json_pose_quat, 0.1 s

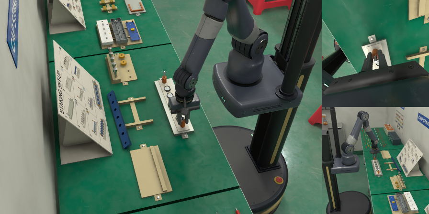R 368 148 856, 0 0 -100, 100 0 0, 18. Base. Camera 698 1082 1925, -18 -68 -71, -97 25 0
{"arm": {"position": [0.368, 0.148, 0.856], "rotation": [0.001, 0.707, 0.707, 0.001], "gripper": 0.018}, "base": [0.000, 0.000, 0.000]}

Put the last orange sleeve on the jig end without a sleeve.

{"arm": {"position": [0.369, 0.148, 0.846], "rotation": [0.001, 0.707, 0.707, 0.004], "gripper": 0.000}, "base": [0.000, 0.000, 0.001]}
